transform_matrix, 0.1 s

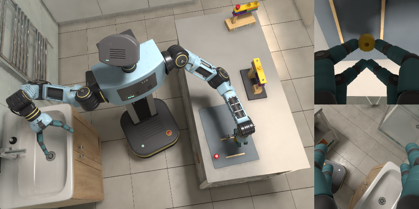R 221 -408 1331, 66 16 -73, 34 -93 10, 112, tips 19 -66 131, 19 66 131, -19 66 131, -19 -66 131. L 512 400 898, 3 8 -100, -95 32 -1, 19, tips 19 17 130, 19 -18 131, -19 -5 131, -19 6 131. Base. Camera 668 -76 2379, -35 10 -93, 44 90 -7
right matrix: 0.668 0.341 0.661 0.221 0.316 -0.935 0.163 -0.408 0.673 0.101 -0.733 1.331; gripper: 0.112; thumb: 0.019 -0.066 0.131; index: 0.019 0.066 0.131; middle: -0.019 0.066 0.131; ring: -0.019 -0.066 0.131
left matrix: -0.320 -0.947 0.034 0.512 -0.944 0.321 0.077 0.400 -0.084 -0.008 -0.996 0.898; gripper: 0.019; thumb: 0.019 0.017 0.130; index: 0.019 -0.018 0.131; middle: -0.019 -0.005 0.131; ring: -0.019 0.006 0.131
base: 0.000 0.000 0.000

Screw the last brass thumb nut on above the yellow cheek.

right matrix: 0.668 0.340 0.662 0.220 0.317 -0.935 0.161 -0.407 0.674 0.102 -0.732 1.331
left matrix: -0.031 -1.000 0.000 0.476 -0.996 0.031 0.084 0.451 -0.084 0.002 -0.996 0.918; gripper: 0.004; thumb: 0.019 0.010 0.128; index: 0.019 -0.003 0.126; middle: -0.019 0.009 0.124; ring: -0.019 -0.007 0.124
